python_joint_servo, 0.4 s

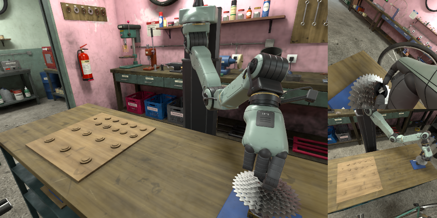R joints -28 51 75 -19 -92 26, 773 310 139, 2 0 -100, 100 -7 2, 18, tips 23 31 129, 23 81 131, 8 54 75, -13 52 68. Torso joints 525. Base. Camera 1150 226 450, -86 -36 -37, -37 93 -5
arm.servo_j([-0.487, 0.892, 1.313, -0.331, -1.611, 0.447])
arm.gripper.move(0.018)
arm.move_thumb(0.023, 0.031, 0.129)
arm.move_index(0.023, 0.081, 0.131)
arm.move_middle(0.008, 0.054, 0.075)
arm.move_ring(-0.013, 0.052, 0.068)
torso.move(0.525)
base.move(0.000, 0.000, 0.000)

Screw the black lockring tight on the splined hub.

arm.servo_j([-0.575, 1.041, 0.992, -0.637, -1.756, 1.043])
arm.gripper.move(0.003)
arm.move_thumb(0.023, 0.037, 0.127)
arm.move_index(0.024, 0.073, 0.128)
